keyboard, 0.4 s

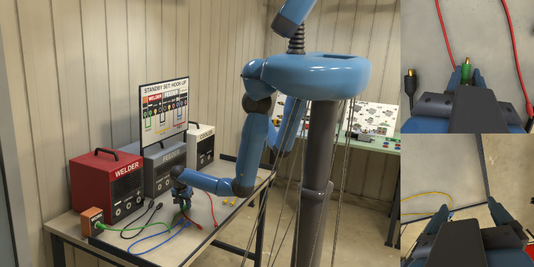R 396 733 2067, 0 100 0, 60 0 80, 94. L -52 848 1563, 16 92 36, 91 0 -40, 29. Base. Camera 1713, 1 29 96, 100 -3 0

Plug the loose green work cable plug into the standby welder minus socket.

L> d10 f6 s4
